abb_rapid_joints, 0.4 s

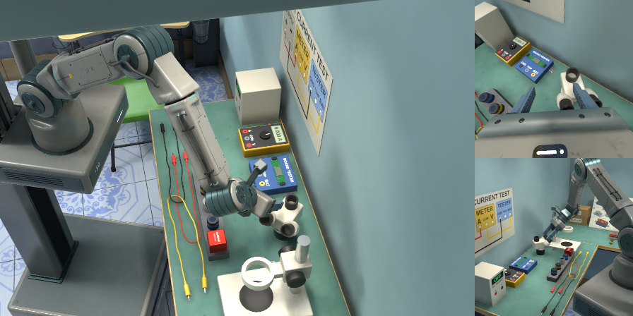R joints 14 49 -18 95 71 64 43, 626 -103 950, 34 62 -71, 88 -48 0, 76. Torso joints 584. Camera 686 -938 2056, -10 65 -75, 99 16 1
MoveAbsJ [13.7,48.9,-17.7,95.1,71.1,64.1,43.4], vmax, fine, tool0;
g_MoveTo 76.0;
Set_torso [583.9];

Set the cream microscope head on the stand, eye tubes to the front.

MoveAbsJ [13.8,56.3,-18.6,80.1,67.9,69.7,48.2], vmax, fine, tool0;
